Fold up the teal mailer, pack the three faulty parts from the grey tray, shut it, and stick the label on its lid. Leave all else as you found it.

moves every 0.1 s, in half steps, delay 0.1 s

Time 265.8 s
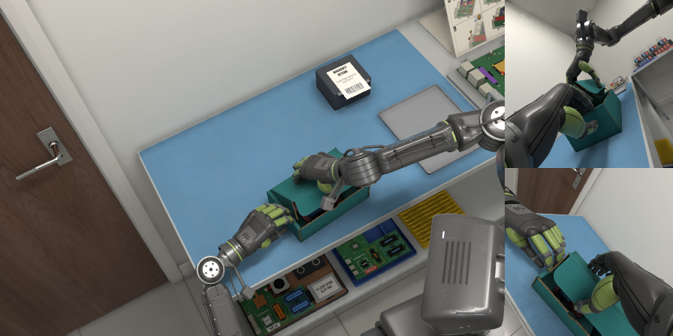C556 R499812442492599507423489563072t515504625i521592625m504589625r488589622l472588609e598760442 L482824426563560550452580464021t515471624i521436625m503434625r488435622l473433609e458839329

R510524491513500517500 Lm501516494
R506516494507500511500t500504500i500498500r500499500
hold
hold
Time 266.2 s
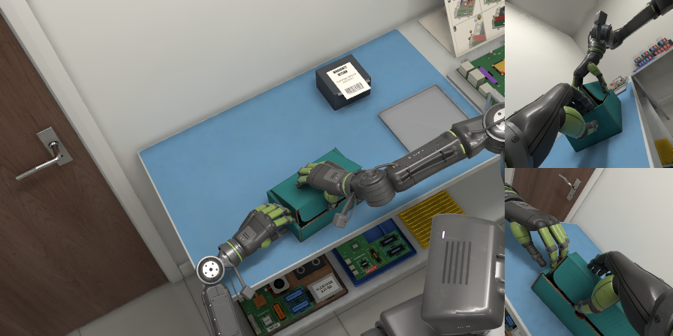C556 R500816440478596518426472561071t515504625i521592625m504589625r488588622l472588609e601765443 L482824426563560550452580464021t515471624i521436626m503435626r488435622l473433609e458839329

Rr500499500 Li500500499m502516493
R502504501500500500500
R504510499503500503500
R506516500506500508500r500499500
R504514499504500506500
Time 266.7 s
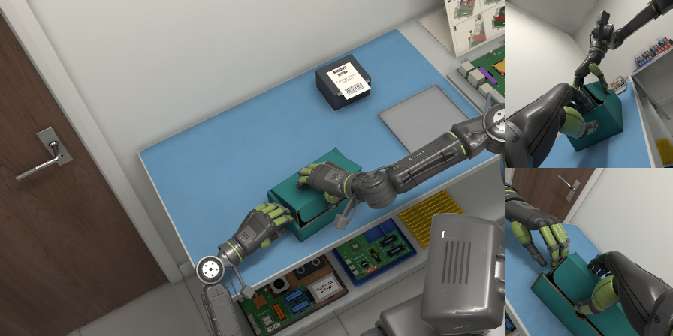C556 R500817440477595519426470560071t515504625i521592625m504588625r488587622l472588609e601766443 L481824426563560550452580464021t515471624i521435625m505435625r488435622l473433609e458839330

Rt500506500i500496500m500495500l500497500
Ri500495500m500494500r500499500
R501512503
Rt500504500i500497500m500496500
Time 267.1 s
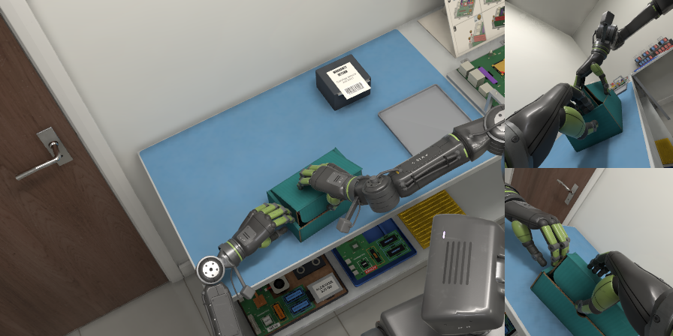C556 R501817440475594521427467560069t515505624i521590625m504588625r488586622l472585609e602767444 L482824426562560550452580463021t515471624i521436625m506435625r488435622l473433609e458839330

R504512499498500499500t500501500i500499500m500499500 Li500500501m499515494
R507514498496500494500t500499500i500502500m500502500r500502500l500502500
R508510496491500488500t500496500i500504500m500503500r500504500e495484496
R508506496486500485500t500492500i500505500m500504500r500506500l500505500
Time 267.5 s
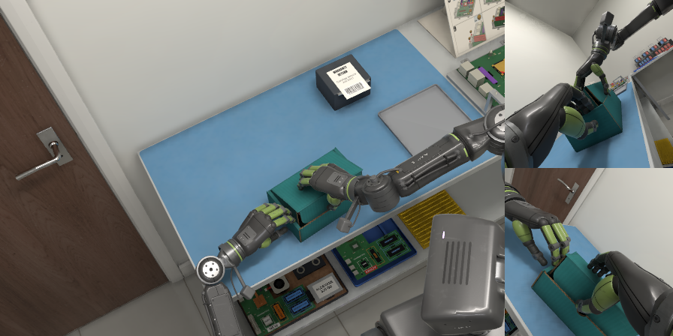C556 R501817440475595520427468560068t515507624i521591625m504589625r488586622l472585609e602767444 L482824426563560550452580464021t515471624i521435626m505435625r488435622l473433609e458839329

R508500496486500485500t500487500i500508501m500511500r500514500l500513496
R506496496487500483500m500512500r500511500 Li500500499
R505494498485500482500i500506499m500510500r500508500l500509496
R503492497486500485500t500499500m500502500
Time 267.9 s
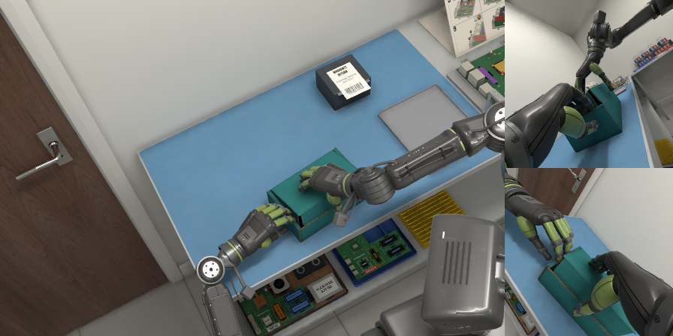C556 R503818438487599511423483562093t515493625i521602625m504601625r488599622l472597606e600763443 L482824426563560550452580464021t515471624i521435626m504435625r488435622l473433609e458839329

R506496496488500485500m500498500
R509500493489500488500m500496500 Li500501500
R510508491
R508516490499500497500i501500500m500496501
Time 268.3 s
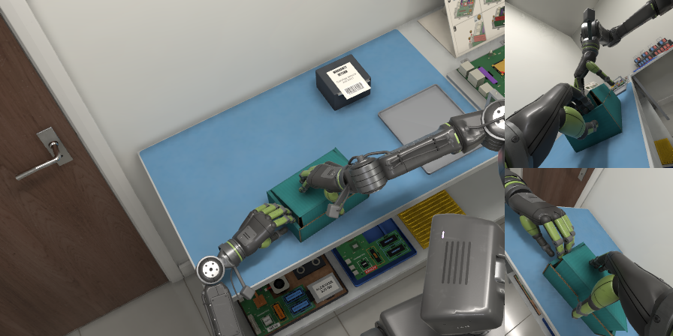C556 R504816437497600503423496563096t515492624i521604625m504604625r488602622l472601604e599760442 L482824426563560550452580464021t515471624i521435625m504435625r488435622l473433609e458839329

R507520492i501500500
R505520493502500501500m501495501 Lm500515495
R504520495501500503500i500501500
R504520495501500503500m501495501
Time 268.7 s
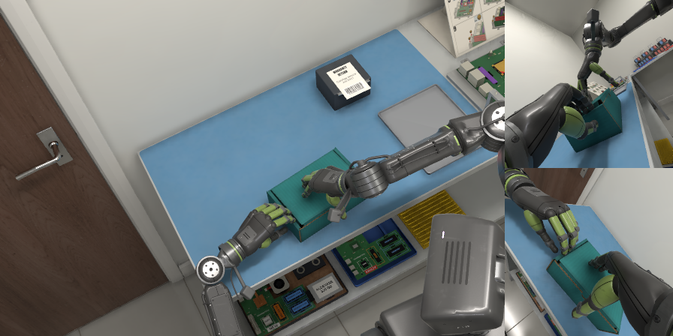C556 R505820435498600502423497563095t515493624i521601626m504604625r488602622l472601604e599762442 L482824426563560550452580464021t515471624i521435625m504435625r488435622l473433609e458839329

Rm501495501
R503506499i500499500
hold
Rm500494501 Li500501500
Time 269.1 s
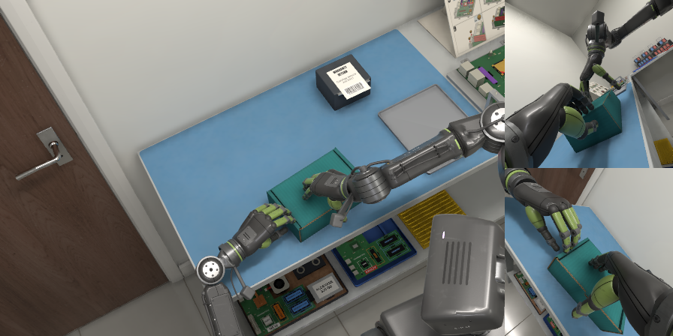C556 R505822435496600504423495563094t515492624i521601625m504603625r488602622l472601604e599763442 L482824426563560550452580464021t515471624i521435625m503435625r488435622l473433609e458839329

R503500499t500505500i500494500m500491500r500495500l500496502 L500510500m501514494
R506468496t500511500i500488500m500487500r500489500l500491504e506476496 L498486499
R511434500500500500500t500511500i500489500m500488500r500489500l500491504e515460493 L496454494495500502500
R525440530510506508500t500510499i500490499m500488500r500489500l501491503e539472499 L495422477490498509500m500503499
R545468565518514515500t500510500i500489500m500488500r500489500l501487501e564492505 L499404460485498518500m500490504
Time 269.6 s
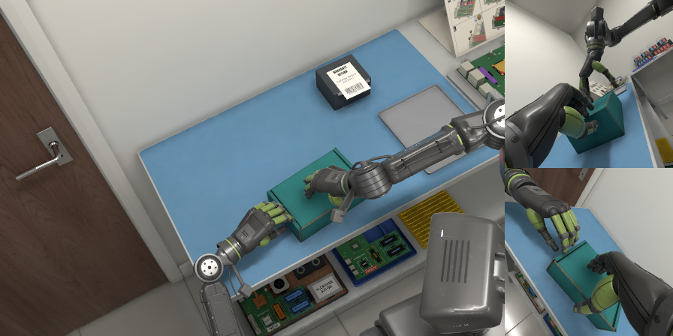C556 R506817435497600503423495563076t515500625i521592626m504592625r488594622l472595607e600759442 L481822426562561549451579463015t515471624i521436625m504446621r488435622l473433609e456837330

R556482583523516519500t500512500i500488500m500488500r500489500l500487501 L503398455484498522500i500499500m500488505
R556486588523516519500t500512500i500488500m500488500r500488500l500489500 L501408460484498520500m500491503e445422489
R552488586523516519500t500510500i500489500m500489500r500488500l500491500 L499444474490498511500
R550488586523516519500t500509500i500495500m500495500r500495500l500496500 L500482489497500503500
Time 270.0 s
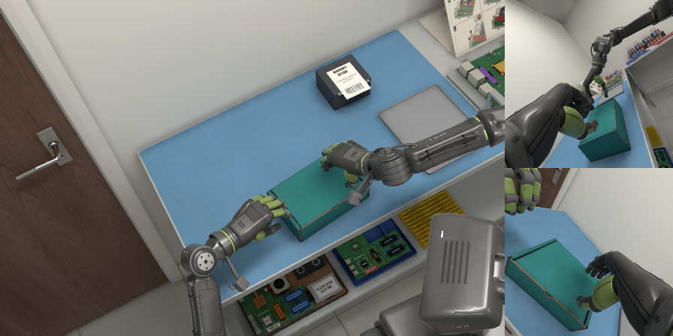C556 R516810452485597520432476569046t515515625i521576625m504576625r488578622l472578609e615759443 L480800417551575542441566453020t515471624i521435625m504437625r488435622l473433609e443822327

R550488586523516519500t500503500i500496500m500497500r500495500l500496500e558526499
R550488586524516517500t500504500e554526498
R551488584526516518500t500502499i500497500m500498500e550530496
R553488584525516519500t501510498i500494499m500496499e546534495
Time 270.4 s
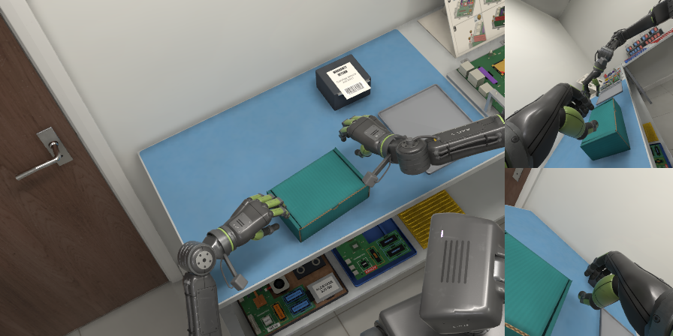C556 R526807472476589539445455570032t515523625i521570625m504570625r488570622l473572609e628765443 L479798415550577541440564452021t515471624i521435625m504436625r488435622l473433609e442820326

R553488584523516519500t500501500i500499500m500499500e542534494
R550488586523516519500i500502500m500501500e534536495
R549490585523516519500e525538496
R545494582524514517500e516538497
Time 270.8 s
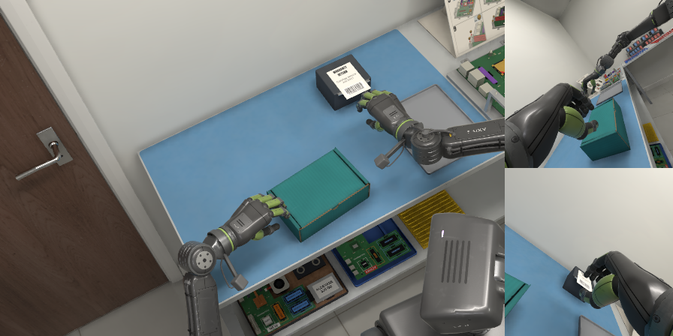C556 R537805492470577557461436566026t515527624i521567625m504568625r488569622l473571609e637772441 L479798415550576541440564452021t515471624i521435625m504436625r488435622l473433609e442820326

R524530564516508510500e501544503 L503498499
R502562541507504505500e483546507 Le499502502
R495548520
R499516504
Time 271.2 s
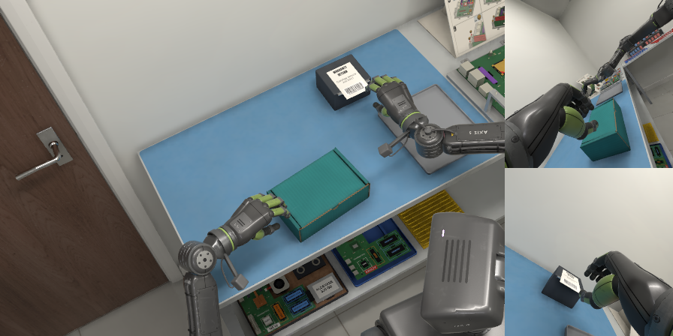C556 R542811507469567567471426561029t515525624i521569625m504569625r488569622l473571609e638781442 L479798416550576541440564452021t515471624i521435625m504436625r488435622l473433609e442820326

hold
hold
hold
hold
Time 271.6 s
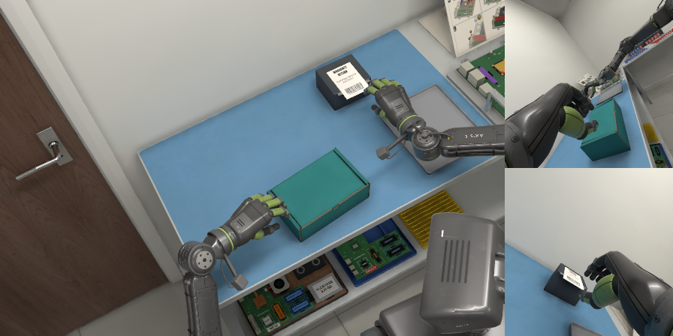C556 R542813507469567568472425560029t515525624i521569625m504569625r488569622l473571609e637783442 L479798415550576541440564452021t515471624i521435625m504436625r488435622l473433609e442820326

R500500500 L500498500
R500498500 L500498500
hold
hold
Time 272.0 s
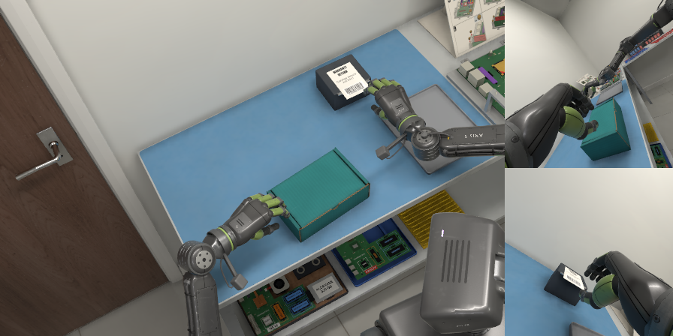C556 R542813508469567568472426560029t515525624i521569625m504569625r488569622l473571609e637783442 L479798416550577541440564452021t515471624i521435625m504436625r488435622l473433609e442820326

hold
R497512509
R490526522
R486532527
R486528527
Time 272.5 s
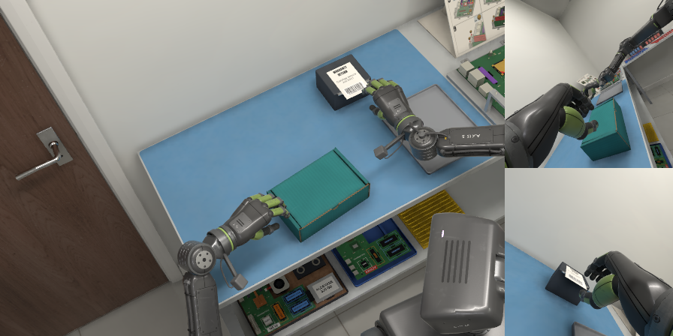C556 R540816510469567567472426561029t515525624i521569625m504569625r488569622l473571609e635785442 L479798416550577541440564452021t515471624i521435625m504436625r488435622l473433609e442820326

R487522531
R486514533e470504506
R485506537
R485500535
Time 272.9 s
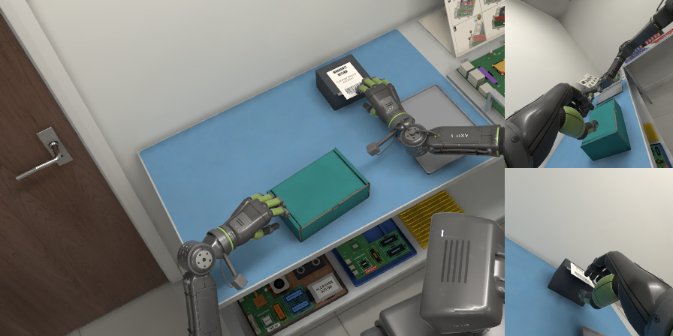C556 R537822517469567567472426561029t515525624i521569625m504569625r488569622l473571609e629788444 L479798416550577541440564452021t515471624i521435625m504436625r488435622l473433609e442820326

R491498520
L503498499
R503498499
hold
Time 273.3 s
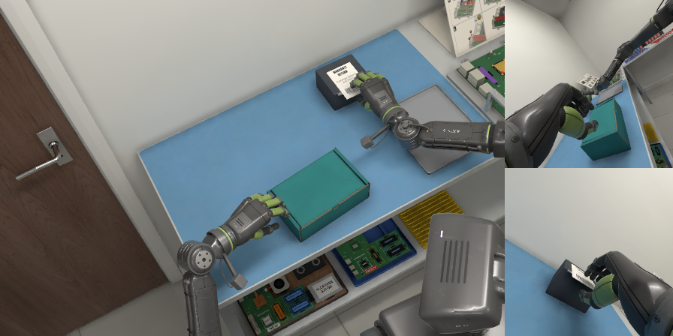C556 R534822522469567568472426560029t515525624i521569625m504569625r488569622l473571609e625788444 L479798416550577541440564452021t515471624i521435625m504436625r488435622l473433609e442820326

Rt500505500i500496500m500495500r500494500l500495500
hold
Rt500505500i500495500m500495500r500494500l500495500
Rt500504500i500495500m500495500r500494500l500495500
Rt500504500i500495500m500495500r500494500l500494500
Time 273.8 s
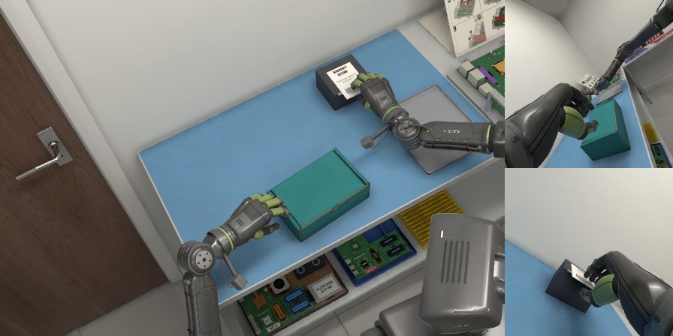C556 R534822522469567568472425560021t515529624i521566625m504565625r488564622l472567609e625789444 L479798416550577541440564452021t515471624i521435625m504436625r488435622l473433609e442820326

Rt500504500i500495500m500495500r500494500l500494500
Rt500504500i500495500m500495500r500494499l500494500
Rt500504500i500495500m500495500r500494499l500494500
Rt500505500i500495500m500495500r500495500l500494500
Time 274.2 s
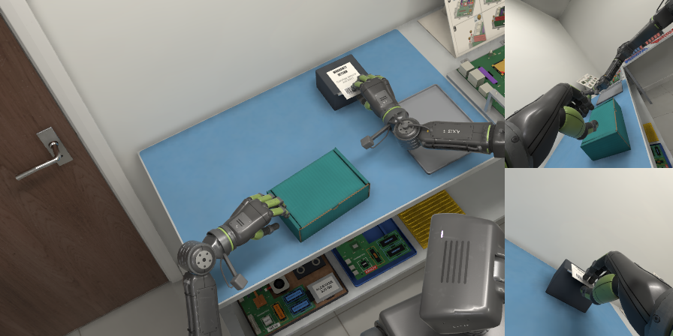C556 R534822522469567568472425560010t515534624i521560625m504559625r488557622l472560610e625789444 L479798416550576541440564452021t515471624i521435625m504436625r488435622l473433609e442820326

Rt500505500i500495500m500495500
Rt500500499i500495500m500500499
Rt500505498i500498499m500498499r500498500l500497500
Rt501511496i500497498m500497498
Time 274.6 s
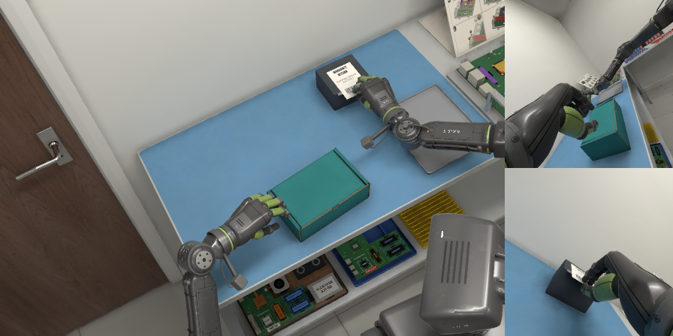C556 R534822522469567568472425560003t515536625i521554626m504555626r488552622l472554610e625788444 L479798416550576541440564452021t515471624i521435625m504436625r488435622l473433609e442820327

Rt501516495i499495497m500496499r500498499
Rr500497499
Rm500495498
R502500501i500495498
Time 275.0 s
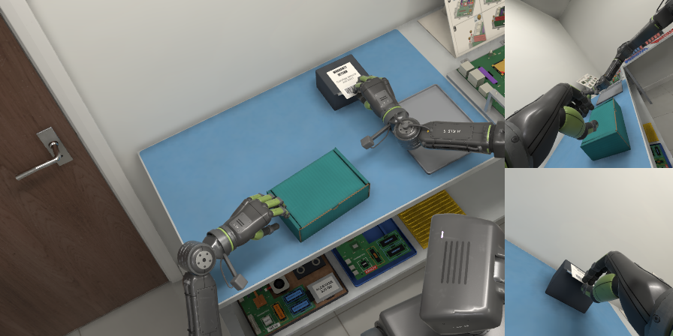C556 R534822522469566568472425560001t515538624i521553625m504555626r488551622l472551610e625788444 L479798416550576541440564452021t515471624i521435625m504436625r488435622l473433609e442820327

R502492501r501496498
R502482501
R502476501
R503470499
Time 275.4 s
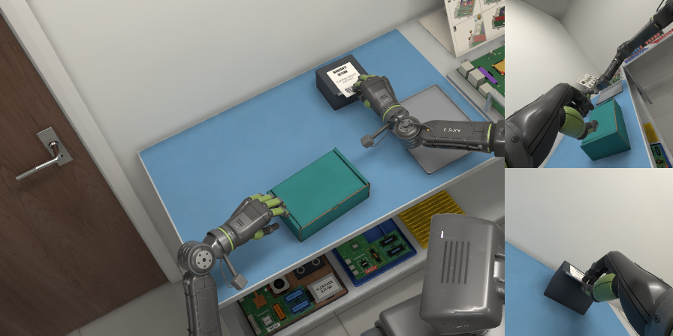C556 R534820522469567568471425560000t515540624i521553625m504553625r488551622l472551610e625787444 L479798416550577541440564452021t515471624i521435625m504436625r488435622l473433609e442820327

R503446499e506466500
R501426503t501509497i499494498e501452503
R501416496494500498500r499500500e503440499
R505412487491500497500e508436496
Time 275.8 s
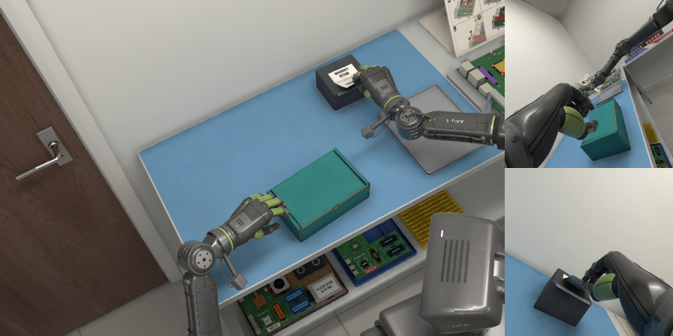C556 R534810523469567568472426560000t515543623i521553625m504553625r488548620l472551610e626781445 L479798416550577541440564452021t515471624i521435625m504436625r488435622l473433609e442820326

R510418484487500493500e509436493
R510422484487500493500t501509497i500492497m501495498e506432489
R506454489
R501482496
